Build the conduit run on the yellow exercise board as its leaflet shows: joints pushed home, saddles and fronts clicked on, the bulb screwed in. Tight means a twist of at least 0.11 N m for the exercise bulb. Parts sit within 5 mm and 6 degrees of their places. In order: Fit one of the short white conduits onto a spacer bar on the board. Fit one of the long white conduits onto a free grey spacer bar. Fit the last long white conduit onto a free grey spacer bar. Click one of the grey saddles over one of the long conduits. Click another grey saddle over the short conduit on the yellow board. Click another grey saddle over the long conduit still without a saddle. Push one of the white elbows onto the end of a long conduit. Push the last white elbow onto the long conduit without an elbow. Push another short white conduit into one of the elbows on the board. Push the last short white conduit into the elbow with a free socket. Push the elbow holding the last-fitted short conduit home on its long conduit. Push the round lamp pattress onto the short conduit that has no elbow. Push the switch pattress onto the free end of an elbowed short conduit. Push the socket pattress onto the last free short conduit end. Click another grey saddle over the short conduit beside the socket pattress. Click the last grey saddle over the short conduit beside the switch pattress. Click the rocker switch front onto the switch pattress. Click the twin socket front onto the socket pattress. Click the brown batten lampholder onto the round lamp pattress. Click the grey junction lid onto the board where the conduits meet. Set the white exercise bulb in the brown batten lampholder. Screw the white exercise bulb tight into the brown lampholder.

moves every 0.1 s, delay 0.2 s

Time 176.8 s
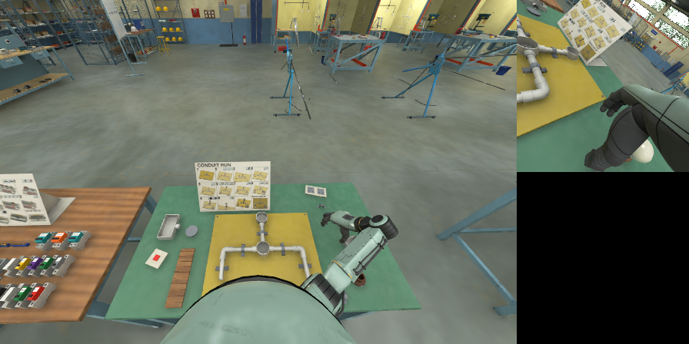C545 R598703349500600500452500588088t519503649i531609650m508610650r487548580e548653276 E500545

R546507485499513499500
R540513487499513499500
R524516492500509499500
R509516498501504499500
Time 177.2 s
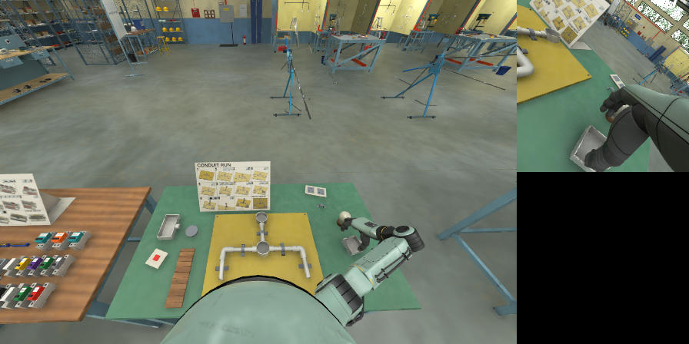C545 R619707342499600499469501595088t519503649i531609650m508610650r487548580e558647274 E500545

R501511500
R499503501
hold
hold
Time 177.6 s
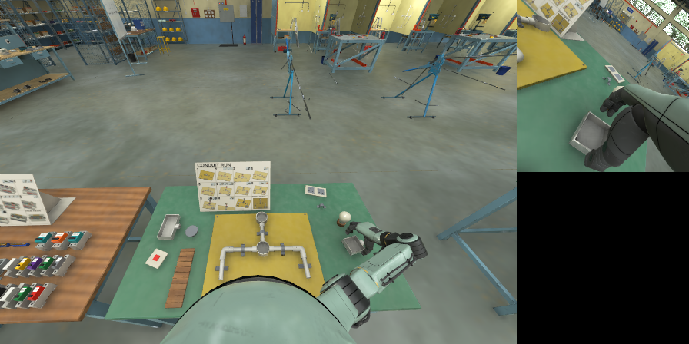C545 R621711342500600500473500596088t519503649i531609650m508610650r487548580e559646274 E500545

R499506499
R498511499499501500500
R499514500
R500515501
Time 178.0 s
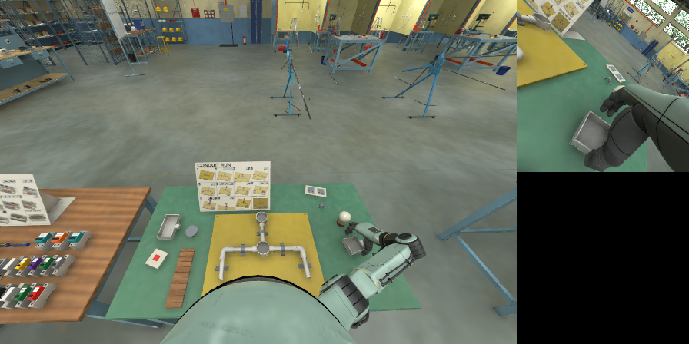C545 R621714341500600499473501596088t519503649i531609650m508610650r487548580e559646274 E500545

R500513500
R500509499
R500505500
hold
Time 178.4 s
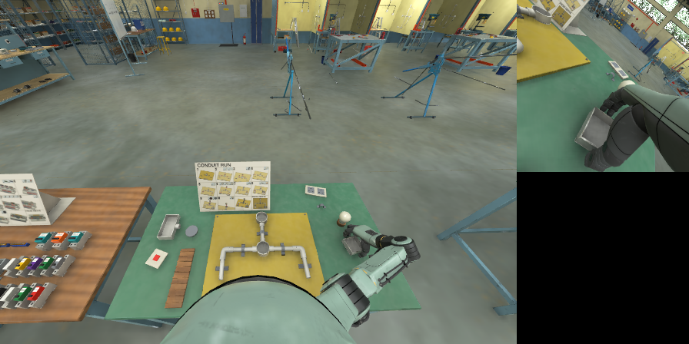C545 R621719341500600499474501596088t519503649i531609650m508610650r487548580e559646274 E500545

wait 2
Rt500502500i500499500m500498500
Rt500505500i500495500m500495500
hold
Rt500505500i500495500m500495500
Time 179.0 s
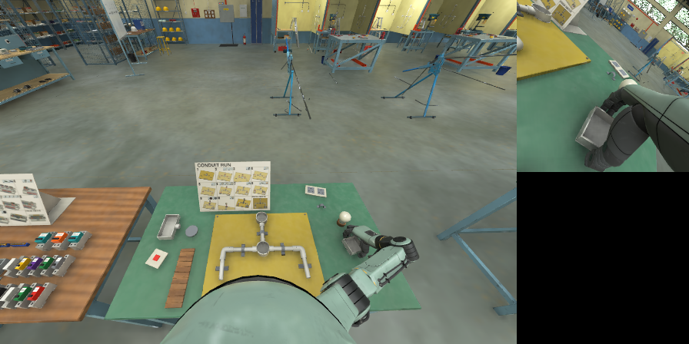C545 R621720342500600499474501596084t519504649i531608650m508608650r487548580e559646274 E500545

Rt500505500i500495500m500495500
Ri500495500m500495500
Rt500504500i500495500m500495500
Rt500502500i500499500m500499500
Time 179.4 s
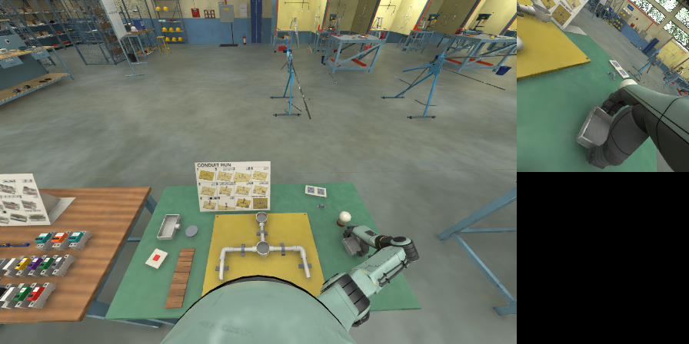C545 R621720342500600499474501596073t520510649i531601650m508601650r487548580e559646274 E500545

Rt500508500i499497500m500497499r500501498
Rt501515500i499495500m500495499r500500496
Rt501516499i499493500m500493499
Rt501516499i500492500m500492499r500500496
Ri500491500r500500497
R500498500r500500497
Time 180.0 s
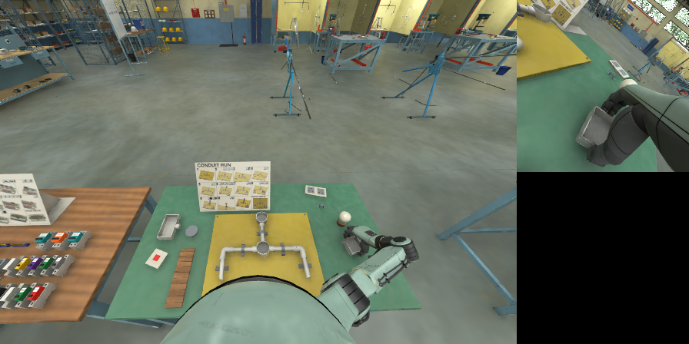C545 R621720342500600499474501596070t520512649i531601650m508601650r487548576e560646274 E500545

R500496500r500501497
R500489500
R499479500r500501497
R497465499
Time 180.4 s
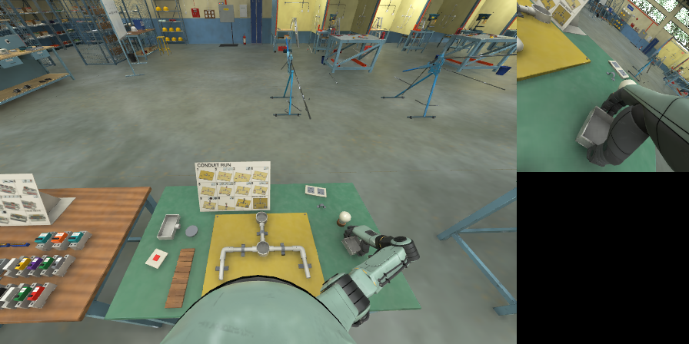C545 R621719342500600499474501596070t520512649i531600650m508601650r487549572e559646274 E500545

R492458499r500501497
R479466497
R466479495
R459486495r500501499
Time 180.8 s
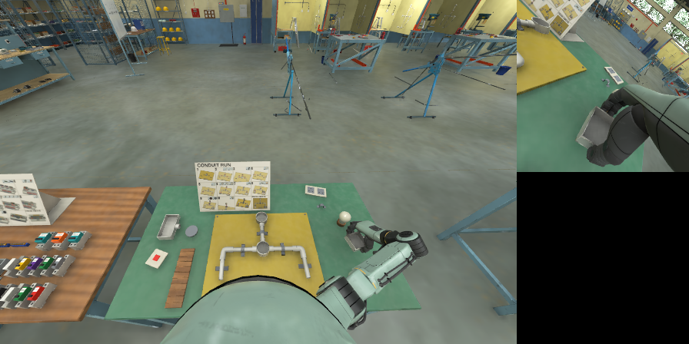C545 R618703341501600500474500597070t520512649i531600650m508601650r487550569e554650272 E500545

R452491495500500501500
R445495493
R440498492
R437500492
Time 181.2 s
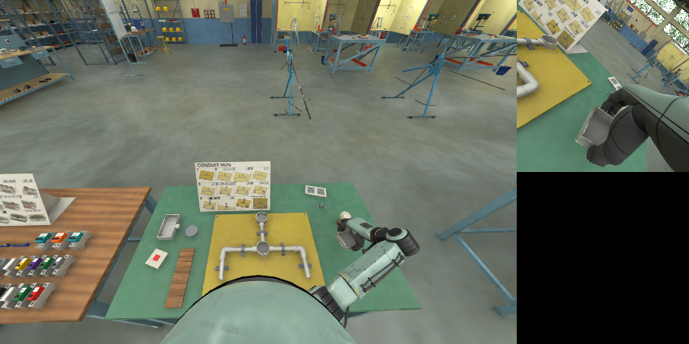C545 R599698338501600500474500597070t520512649i531600650m508601650r487551568e538660266 E500545

R435501492
R435501492500498501500
R435501491500495501500
R435501491500493501500
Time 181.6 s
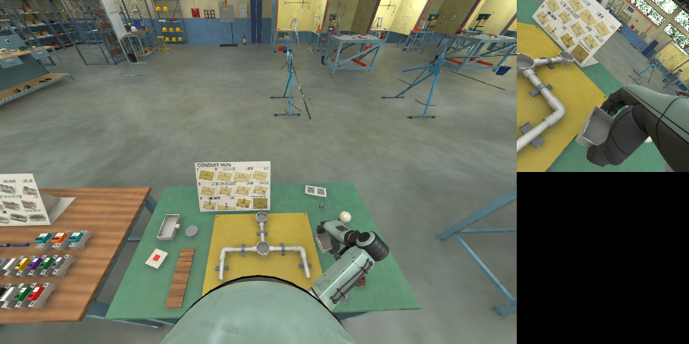C545 R572697335501600500474500597070t520512649i531600650m508601650r487551568e517668256 E500545

R436501492499490501500
R436501492499488501500
R435501492500486502500
R435501491500483502500
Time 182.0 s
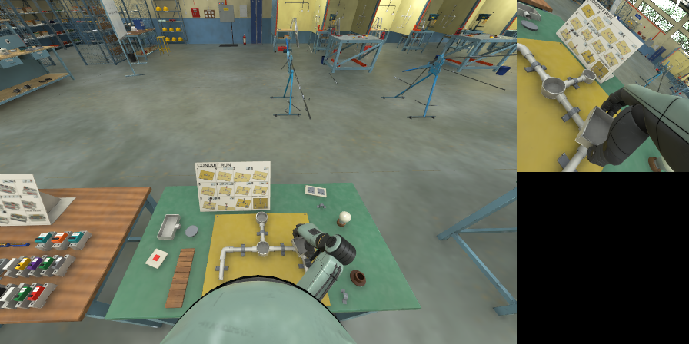C545 R544697331502600499462501593070t520512649i531600650m508601650r487551568e503670245 E500545

R435501491500481501500
R436501492500479501500
R436500492500476502500
R438500492500475502500
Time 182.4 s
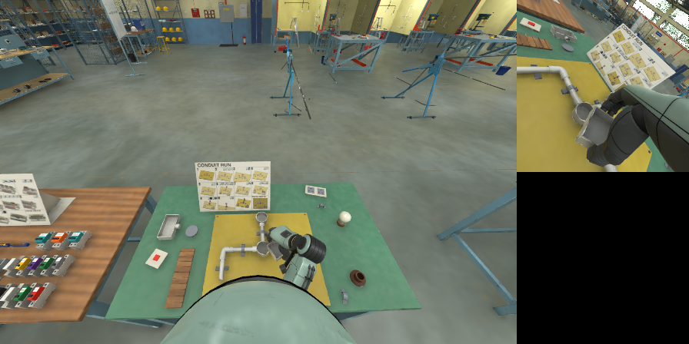C545 R516697327502600499440502580070t520512649i531600650m508601650r487551568e497669235 E500545

R440501492500475502500
R441501492499475502500
R441502493500474501500
R442504493500473502500
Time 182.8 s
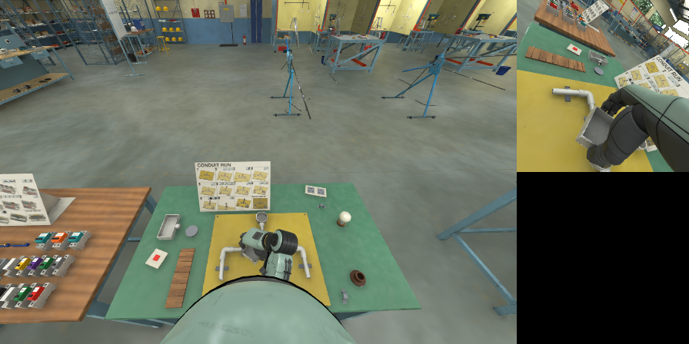C545 R489697323502600499415502553070t520512649i531600650m508601650r487551568e499669234 E500545

R448508493499474502500
R458513495500476502500
R470517496500480502500
R484517498500486502500
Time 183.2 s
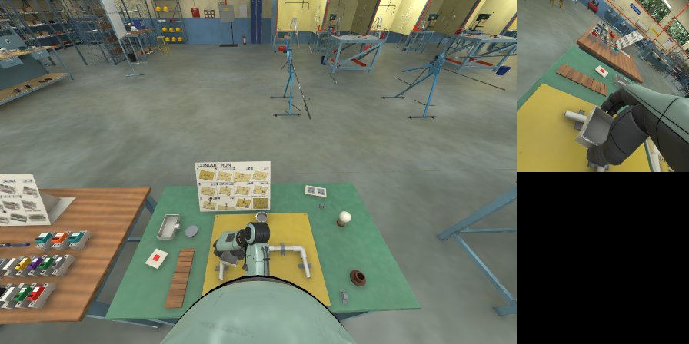C545 R465700320503600500401503516070t520512649i531600650m508601650r487551567e502670240 E500545

R494512499500492502500
R498506500500497501500
hold
hold
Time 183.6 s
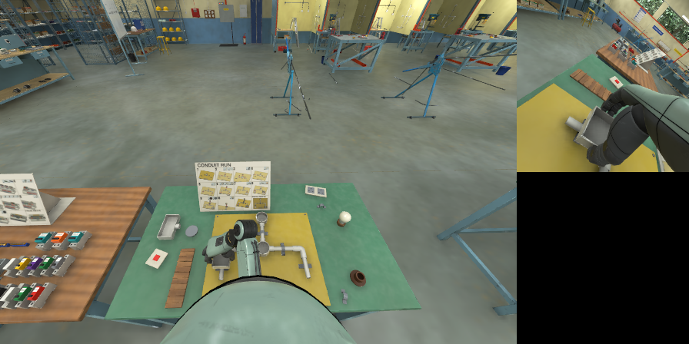C545 R459706319501600500400501498070t520512649i531600650m508601650r487551567e501670243 E500545

hold
B493500500
B481500500
B468500500
B458500500
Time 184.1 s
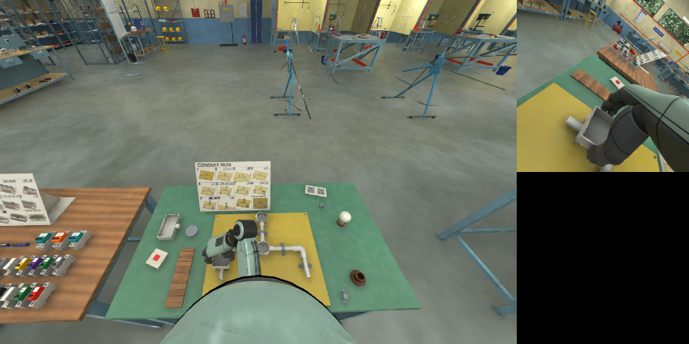C545 R459706318501600499400501498070t520512649i531600650m508601650r487551567e501670240 E500545

B452500500
B451500500
B455500500
B463500500
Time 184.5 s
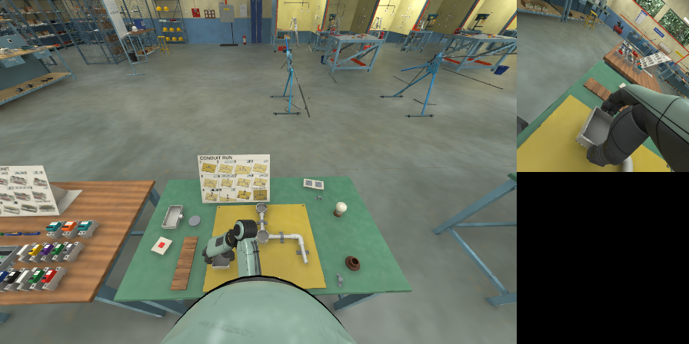C545 R459706319501600500400501498070t520512649i531600650m508601650r487551567e501670241 E500545

B474500500
B487500500
hold
hold
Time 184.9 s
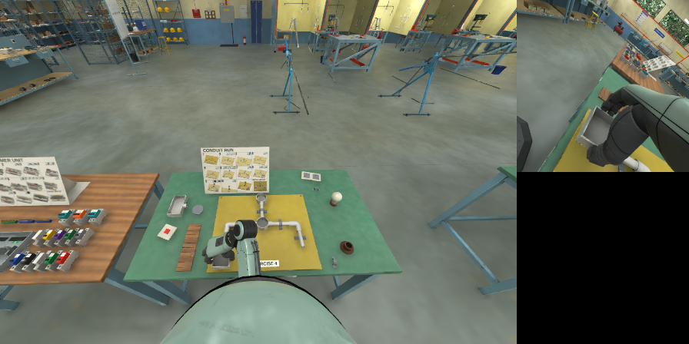C545 R459706320501600500400501498070t520512649i531600650m508601650r487551567e501670244 E500545

hold
hold
hold
R500506499
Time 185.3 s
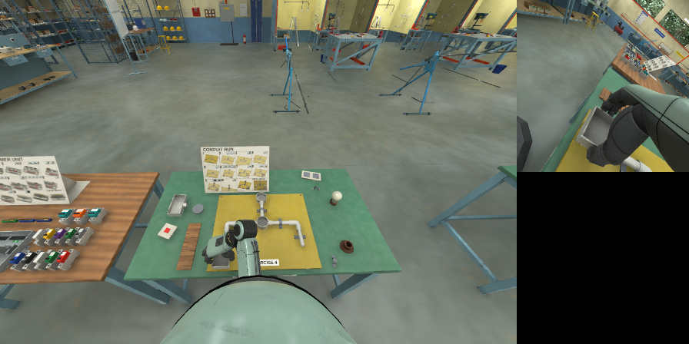C545 R459706319501600500400501498070t520512649i531600650m508601650r487551567e501670242 E500545

R500514501
R500520501
R500522500
R500518501
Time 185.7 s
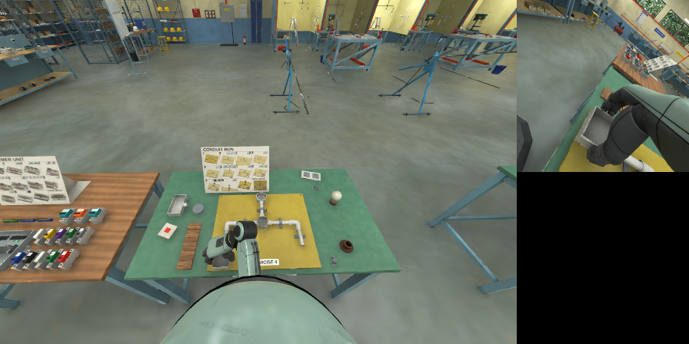C545 R459710319501600500400501498070t520512649i531600650m508601650r487551567e501670242 E500545

R500511503
R500504504501500501500
R500501502
hold
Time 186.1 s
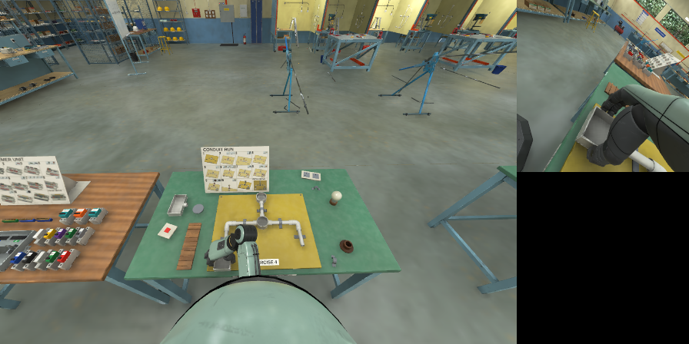C545 R459717320501600500400501498070t520511649i531600650m508601650r487551567e501670242 E500545

hold
R501501501
R502501503500499500500
R502501505
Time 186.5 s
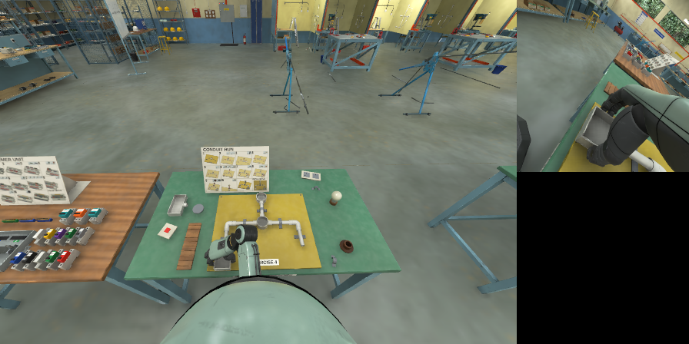C545 R459717320500600500400500498070t520512649i531600650m508601650r487551567e501670242 E500545

R501501506
R500501506
R500501506
R500501506
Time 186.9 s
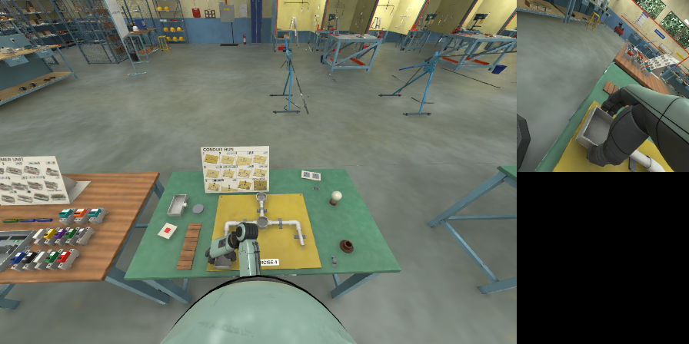C545 R459717323500600500400500497070t520511649i531600650m508601650r487551567e501670244 E500545

hold
hold
hold
R500501501
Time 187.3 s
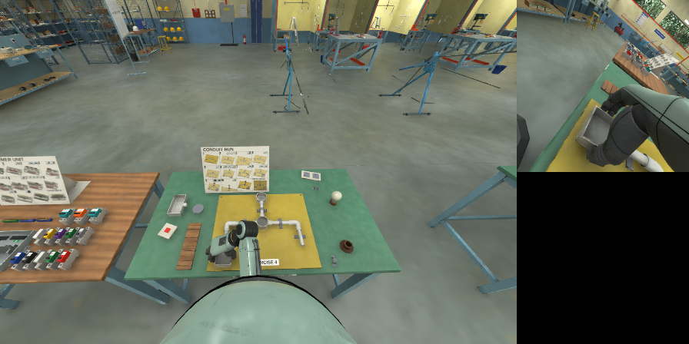C545 R459717324500600500400500497070t520511649i531600650m508601650r487551567e501670246 E500545

R500501503
R499501505
R499501506
R499501506
hold
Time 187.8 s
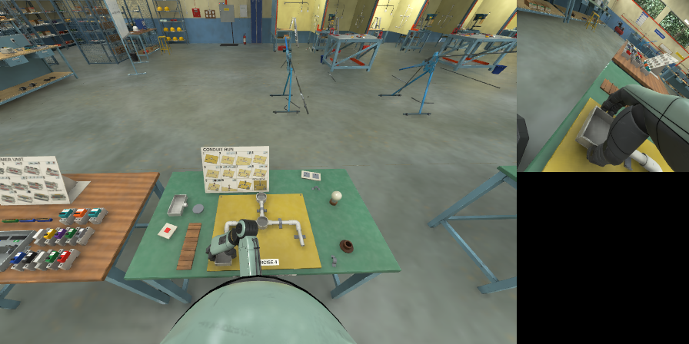C545 R459717326500600500400500497070t520511649i531600650m508601650r487551567e501670248 E500545

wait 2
R500500500t500510500i499495500m500495500
Rt500502500i500499500m500499500
Rt500499500i500501500m500501500
R500499500
R500498500t500499500i500501500m500501500
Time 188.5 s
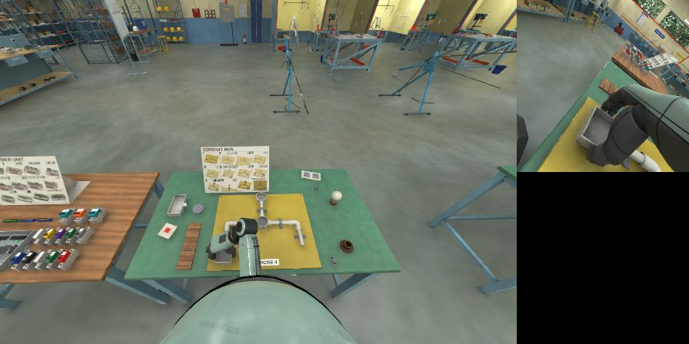C545 R459717327500600500400500497072t520510649i531601650m508602650r487551567e501670248 E500545

R500497500i500501500m500501500
R500489500t500497500i500504500m500504500
R500481500t500493500i500507500m500507500r500498504
R500479500r500497507
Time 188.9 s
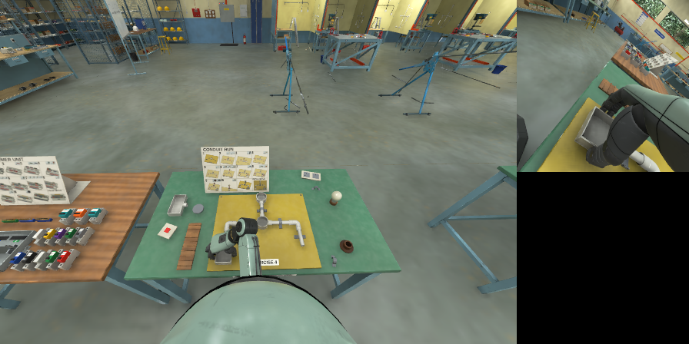C545 R459714327500600501400500497076t520509649i531603650m508603650r487551567e500670248 E500545

R500482500r500498509
R500489500t500499500r500499507
Rr500500505
hold
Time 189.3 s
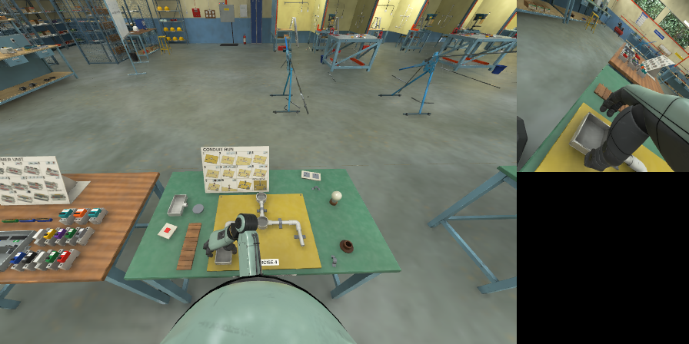C545 R459707327500600501400500497088t520502649i531609650m509609650r487548577e500670250 E500545

Rr500500502
Ri499501500
Rt500494499i499508497m500504499r500500502
Rt498479496i499523491m499516495r499501515
Rt498466488i498531486m498530488r497529546
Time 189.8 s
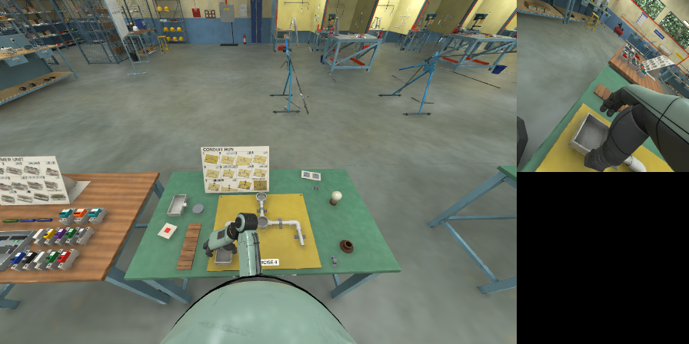C545 R459707327500600500400500497090t520502649i530611650m509610650r487548580e500670250 E500545

Rt502464482i497535481m497538481r495582550
Rt501473481i497522486r497602525
Rt500486488i499514489r501572500
Rt500493493m499507494r502535487
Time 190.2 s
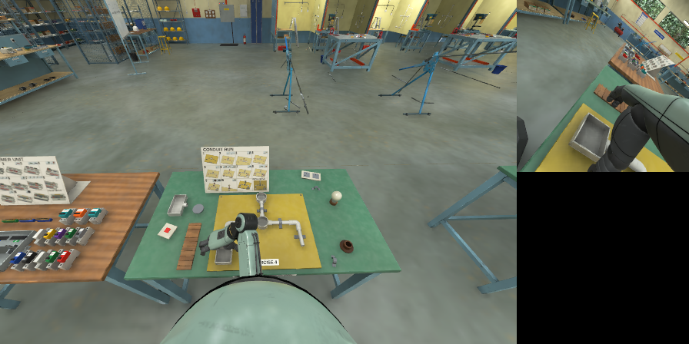C545 R459707327500600500400500497115t520464634i528649631m506649632r482620636e500670250 E500545

Rt500498497r501512493
hold
R499499500t500501500i500499502m500498502r500500501
R497494501500503500500t500506503i500495505m500494506r500495506
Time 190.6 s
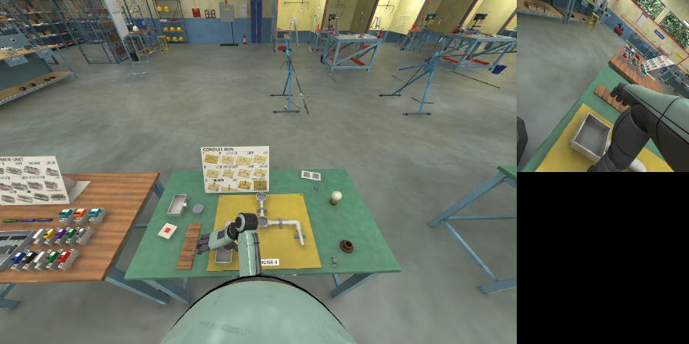C545 R459707327500600500400500497115t519456626i528655626m505655627r484655623e500670250 E500545

R494489503499508500500t500508508i500492508m500491509r500491509
R484488507499513500500t500511510i500490510m500489510r500490510
R472489512500518500500t500512510i500489510m500490509
R459492517500522500500t500503503i500495504m500495504r500494504
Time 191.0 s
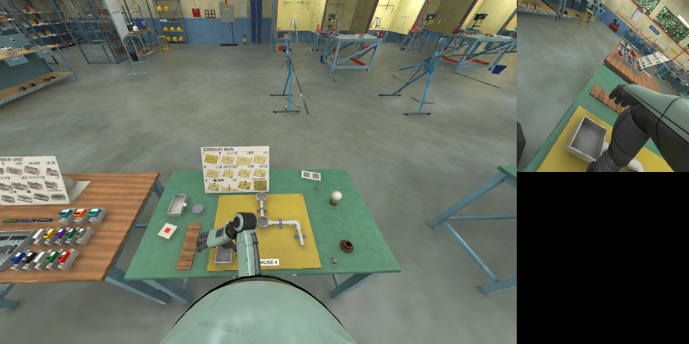C545 R455703328501600499400501508115t519464633i528648634m505647636r484647631e500670250 E500545

R450495520500524501500i500495503m500497502r500496503
R446498522500525502500t500498499
R445499523500525502500t500501500
R445499523501525502500t500502501
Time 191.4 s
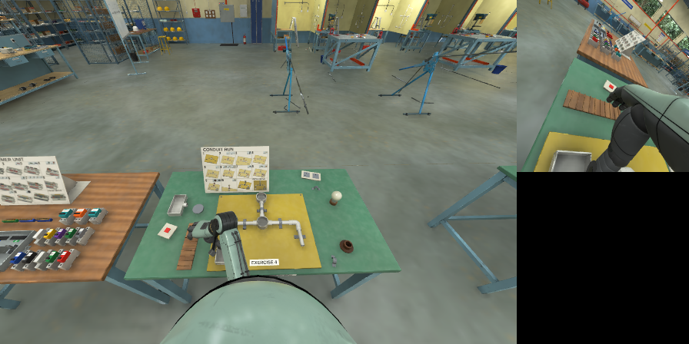C545 R435701336501600498410501543115t520468637i527640639m505641640r484641636e497669254 E500545

R445500522501525502500t500504502
R444500522501525501500t500502501i500498501m500498501
R444499523501525501500t500501500i500500501m500499501
R445500523502525502500t500501500
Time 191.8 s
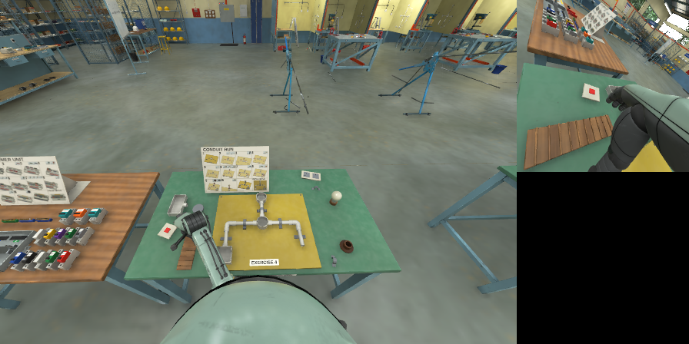C545 R414701345499600497429501570115t520471639i527639640m505640641r484641637e489668261 E500545

R446502522502525502500i500501500m500501500
R452505519502524501500
R459508516502523501500
R467514513501521501500
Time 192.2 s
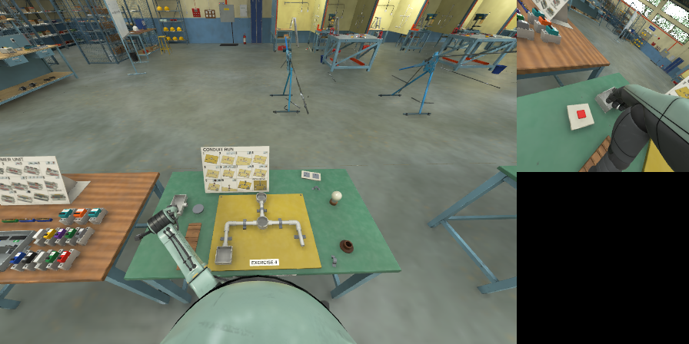C545 R390702355497600498460500592115t520473639i527640641m505640641r484641637e472662271 E500545

R475519510501519501500
R485519506501515501500
R493517503501510501500
R498511501501506500500
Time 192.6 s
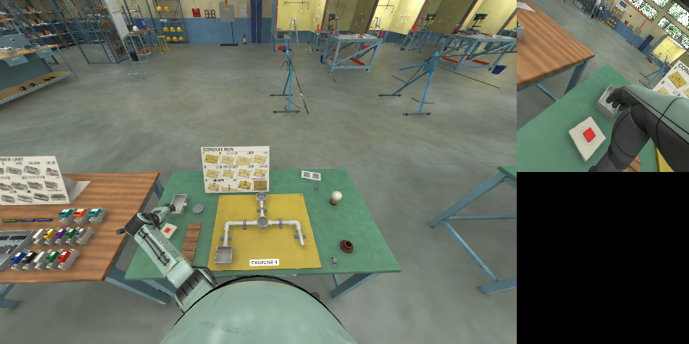C545 R376709360496600500492500600115t520473639i527640641m505640641r484641637e455651278 E500545

R500503500501502500500
R501500500
hold
hold
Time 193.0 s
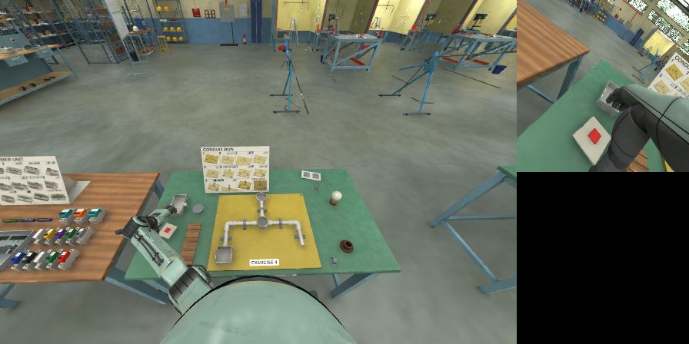C545 R375712360496600501497499600115t520473639i527640641m505640641r484641637e453650279 E500545

R500500500
B502500500
B509500500
B522500500
B534500500
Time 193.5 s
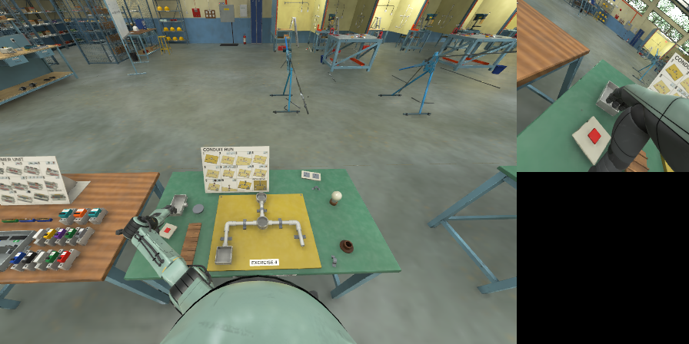C545 R376712361496600501497498600115t520473639i527640641m505640641r484641637e453650280 E500545

B544500500
B549500500
B551500499
B548500499
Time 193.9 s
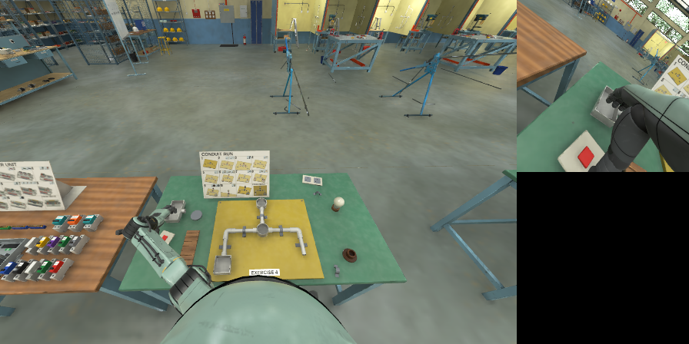C545 R376712360496600501497498600115t520473639i527640641m505640641r484641637e453650281 E500545

B541500500
B532500500
B519500500
hold
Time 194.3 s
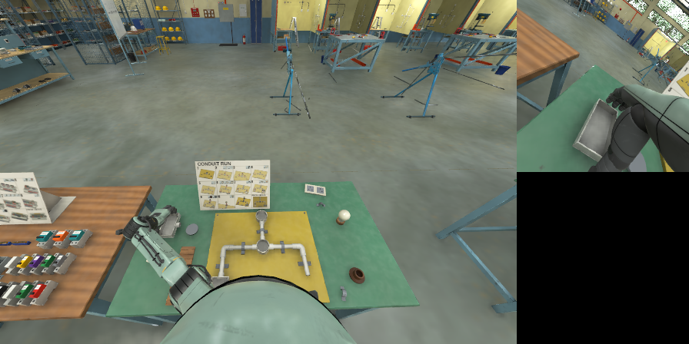C545 R376712360496600501497499600115t520473639i527640641m505640641r484641637e453650279 E500545

hold
hold
hold
hold
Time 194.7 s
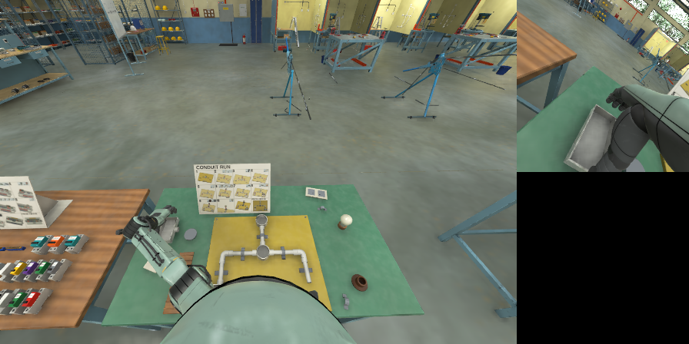C545 R376712361496600501497499600115t520473639i527640641m505640641r484641637e453650279 E500545

hold
hold
hold
R498504500
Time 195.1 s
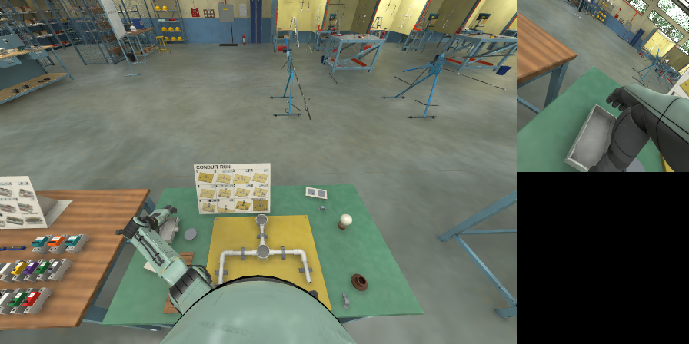C545 R376712360496600501497499600115t520473639i527640641m505640641r484641637e453650278 E500545

R496510503
R497515503
R499516501
R500513499
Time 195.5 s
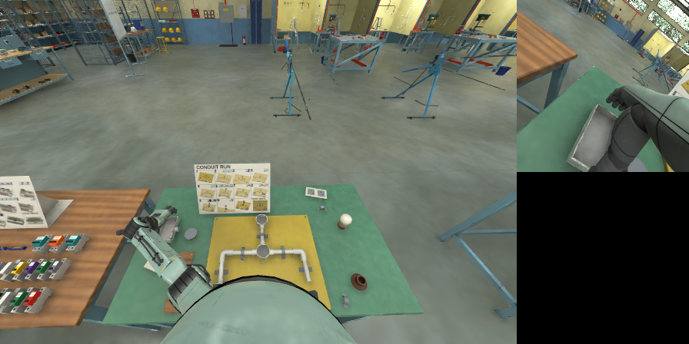C545 R374715361496600501497499600115t520473639i527640641m505640641r484641637e451649280 E500545

R500509499
hold
hold
hold
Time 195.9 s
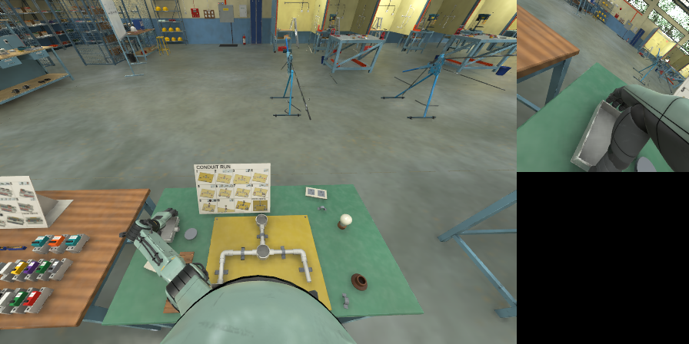C545 R374720361496600501497499600115t520473639i527640641m505640641r484641637e451648280 E500545

hold
R500500500t500501501i500496502m500498501r500497502
Rt500505503i500493504m500494504r500494504
Rr500494504
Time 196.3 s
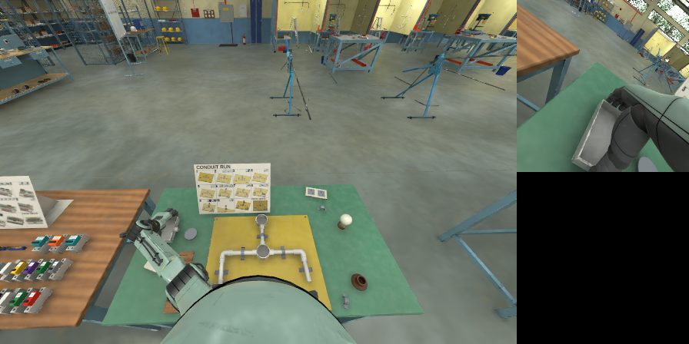C545 R374720361496600501497499600115t520473639i527640641m505640641r484641637e451648280 E500545

Ri500495503m500495503r500494504
Rt500502501i500501499m500494503r500494503
Rt500501501m500495503r500494503
Rt500502502m500495503r500494503
